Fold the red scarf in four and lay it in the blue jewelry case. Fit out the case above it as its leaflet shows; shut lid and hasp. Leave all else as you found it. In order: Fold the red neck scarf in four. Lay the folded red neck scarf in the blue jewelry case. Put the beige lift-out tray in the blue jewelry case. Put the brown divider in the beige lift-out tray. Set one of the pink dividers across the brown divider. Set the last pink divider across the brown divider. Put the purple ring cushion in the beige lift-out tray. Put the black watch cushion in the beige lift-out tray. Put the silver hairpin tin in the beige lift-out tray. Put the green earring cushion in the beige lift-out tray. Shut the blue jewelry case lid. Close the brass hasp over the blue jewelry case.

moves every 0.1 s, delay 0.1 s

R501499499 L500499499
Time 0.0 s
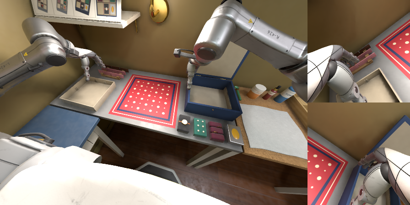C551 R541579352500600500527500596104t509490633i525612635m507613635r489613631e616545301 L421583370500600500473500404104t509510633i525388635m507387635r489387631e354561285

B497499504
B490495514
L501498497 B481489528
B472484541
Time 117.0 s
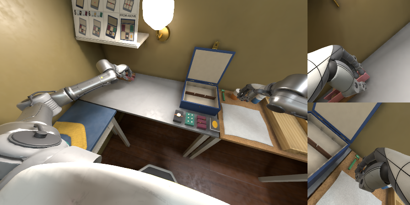C551 R628615348500600500519500598000t521563625i525579635m507562635r488552628e653552239 L447630421511597523457525413017t516466634i525433635m507433635r489457571e379589314

L481509530e513495516
L482508528
L486506523
L490504517
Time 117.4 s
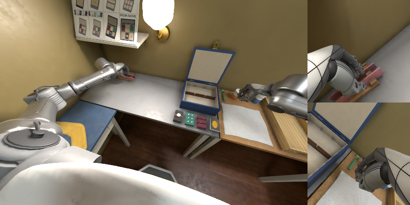C551 R628615347500600500519500598000t521563625i525579635m507562635r488552628e653552238 L439634433511597523457526414017t516466634i525433635m507433635r489457571e383586320

L494502509
L497500503
hold
hold
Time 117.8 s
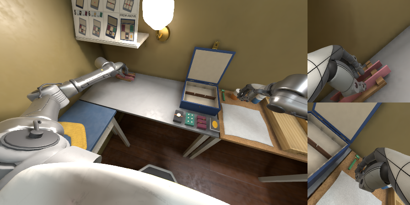C551 R628615347500600500519500598000t521563625i525579635m507562635r488552628e653552238 L437635437511597523457526414017t516466634i525433635m507433635r489457571e386585323

hold
hold
L501499499
L502499499
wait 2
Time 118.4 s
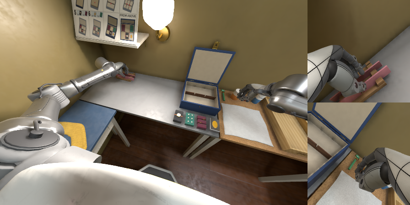C551 R628615347500600500519500598000t521563625i525579635m507562635r488552628e653552238 L437635437511597523457526413017t516466634i525433635m507433635r489457571e386585323

hold
L501502500500500499500
L502505501
L502509501
L501511500501500500500
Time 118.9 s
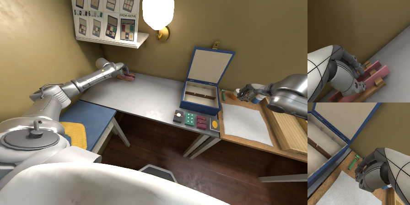C551 R628615347500600500519500598000t521563625i525579635m507562635r488552628e653552238 L438637438512597523457526413017t516466634i525433635m507433635r489457571e387586323

L500511499
L499509498
L500505498
hold
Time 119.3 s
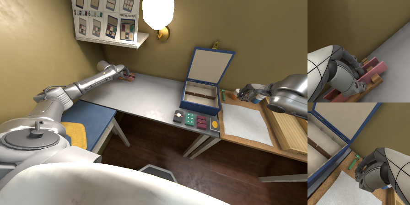C551 R628615347500600500519500598000t521563625i525579635m507562635r488552628e653552238 L438641438512596524457526414017t516466634i525433635m507433635r489457571e388588323

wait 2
Lt501496500i500503500m500503500
Lt501494500i500504500m500505500
Li500505500
Lt501495500i500505500m500505500
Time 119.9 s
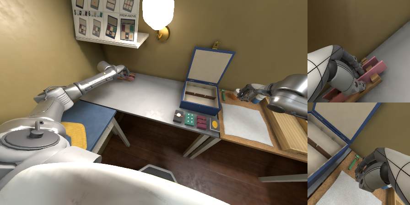C551 R628615347500600500519500598000t521563625i525579635m507562635r488552628e653552238 L438641438512596524457527414011t516463635i525436635m507436635r489457571e388589323

Lt501495500i500505500m500505500
Lt501495500i500505500m500505500
Lt500501500i500501500m500505500
Lt501493497i499504498m500502498
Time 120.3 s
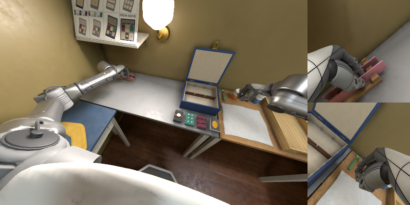C551 R628615347500600500519500598000t521563625i525579635m507562635r488552628e653552238 L438641438512596524457527414002t517459635i526440636m507441635r489457571e388588323

Lt502484494i498507497m499505497r500500497
Lt503477491i498509496m499506495
Lt502480492m499507496r500500497
Lt502481492r500500497
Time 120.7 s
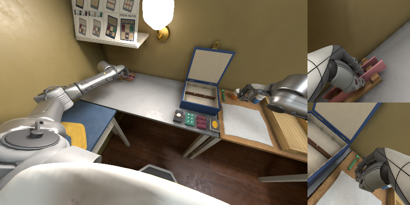C551 R628615347500600500519500598000t521563625i525579635m507562635r488552628e653552238 L438641438512596524457526414000t517457634i525441635m506443635r489457569e388589323

Lt502481493r500500497
Lt501482493r500500497
Lt501482493r500499497
L500497499t501481493r500499497
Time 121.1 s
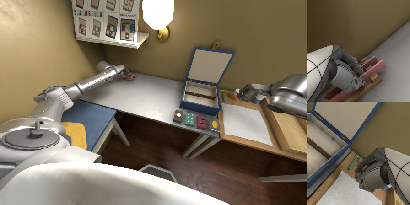C551 R628615347500600500519500598000t521563625i525579635m507562635r488552628e653552238 L438641438512596524457527414000t517457634i526441635m506443634r489457565e388589323

L500493499t501481493r500499497
L500486498t501481493r500499498
L501481494500501500500t501481492i498510496
L505480486500502500500t501482492r499499499
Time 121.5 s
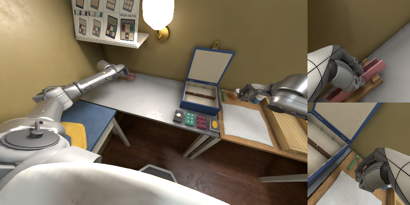C551 R628615347500600500519500598000t521563625i525579635m507562635r488552628e653552238 L438639438512596524457527414000t517457634i526441635m506442634r489455561e388587323

L509482474500504500500t501482492r499498499
L514486463499506500500t501482493
L516489455499507501500t501482493
L519492450499508501500t501482493
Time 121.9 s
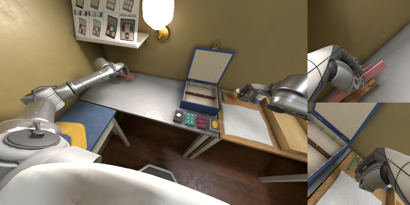C551 R628615347500600500519500598000t521563625i525579635m507562635r488552628e653552238 L442632428513596523453526416000t517457634i526441635m506442634r488453560e381585318

L520493449499509500500t501481493
L524493453499510501500t501481493
L529493460499512501500t500481493
L536492467499515501500t500481493
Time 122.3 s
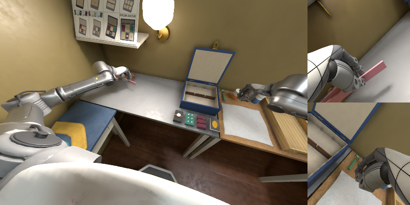C551 R628615348500600500519500598000t521563625i525579635m507562635r488552628e654552239 L450629409513597522443525422000t517457634i526441635m506442634r488453560e373583310

L542492473498518502500t500481493
L545492478498519502500t500481493
L546491479499520502500t500481493
L546490479499520502500t500481492
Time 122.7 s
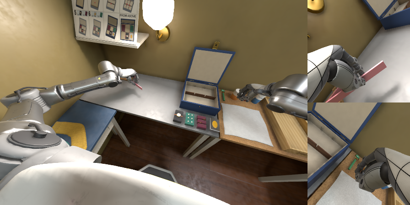C551 R628615348500600500519500598000t521563625i525579635m507562635r488552628e653552239 L466626398515597517426522437000t517457634i526441635m506442634r488453560e375580314

L547490479499520502500t500481492
L547491480499520502500t500481492
L546491480499519502500t500482493e527492527
L545491481499519502500t500482493m500507497
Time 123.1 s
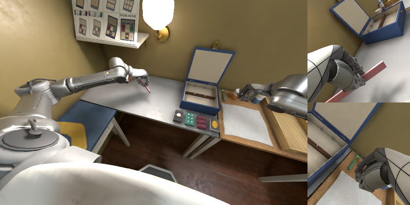C551 R628615348500600500519500598000t521563625i525579635m507562635r488552628e653552239 L486622389516598512410519460000t517457634i526441635m506442634r488453560e383577323

L545490481499519502500t500482493
L546491483499519501500t500482493
L547492485499517501500t500482492
L548495488499516502500t500482492
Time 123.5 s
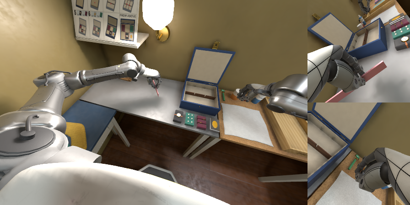C551 R628615347500600500519500598000t521563625i525579635m507562635r488552628e653552239 L504619382515599507402516485000t517457634i526441635m507442635r488453560e395575334

L548497491499514502500t500482492
L549498493499513501500t500482493
L549499493500512501500t499482493
L549499494500512501500t499482493
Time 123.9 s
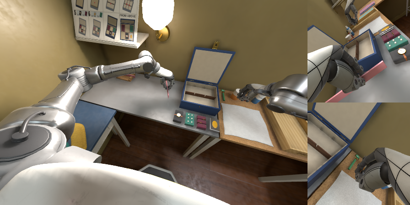C551 R628615347500600500519500598000t521563625i525579635m507562635r488552628e653552238 L524618378513599502401513506000t517457634i526441635m507442635r488453560e414575343

L549499494500512501500t499481493
L549499494500512501500t499481493
L548498494500512501500t499481493
L547498495500512501500t499481493
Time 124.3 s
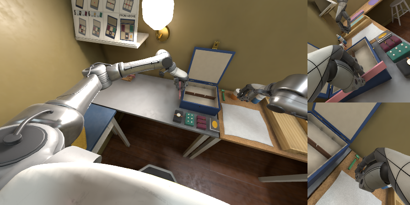C551 R628615347500600500519500598000t521563625i525579635m507562635r488552628e653552238 L545619375511599499403511523000t517457634i526442635m507442635r488453560e436575348

L544500496500510501500t499481492e558492499
L540502496501507500500t499481492e551492497
L533503498501504500500t499482492
L523504499t499482492
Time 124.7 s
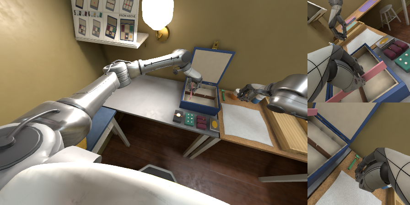C551 R628615347500600500519500598000t521563625i525579635m507562635r488552628e653552238 L564619374509599496408510537000t517457634i526441635m507442635r488453560e459572348

L515503499t499482493
L507502499t499482493
Lt499482493
Lt499481493
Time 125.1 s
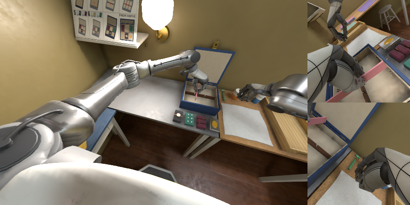C551 R628615347500600500519500598000t521563625i525579635m507562635r488552628e653552238 L572621374509600496408510539000t517457634i526442635m507442635r488453560e468572347

Lt499481493
Lt499481493
Lt499481493
Lt499482493
L497498499t499482492
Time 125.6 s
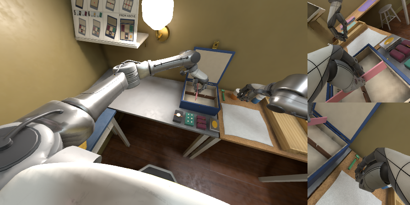C551 R628615347500600500519500598000t521563625i525579635m507562635r488552628e653552238 L572621374509600497408510538000t517457634i526442635m507442635r488453560e468572346

Lt499481492
Lt499482492
Lt499482493
Lt499482493
L499500499t499482493
L498503499501498499500t499482493
